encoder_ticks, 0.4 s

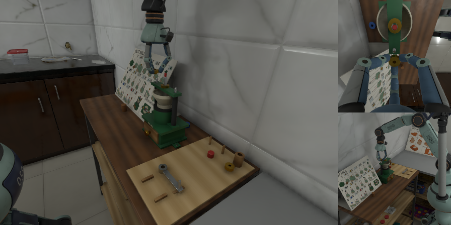R joints -8 22 89 -1 60 -142, 511 70 248, 0 0 -100, -87 50 0, 22, tips 0 -20 146, 17 10 147, -15 9 146. Torso joints 271. Base. Camera 196 -485 394, 51 73 -45, 83 -55 4
1958,2303,3066,2033,2729,435,22,0,-20,146,17,10,147,-15,9,146,271,0,0,2048

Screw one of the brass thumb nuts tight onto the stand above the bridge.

1962,2304,3076,2017,2714,439,7,0,-6,140,1,-1,138,-1,1,138,271,0,0,2048
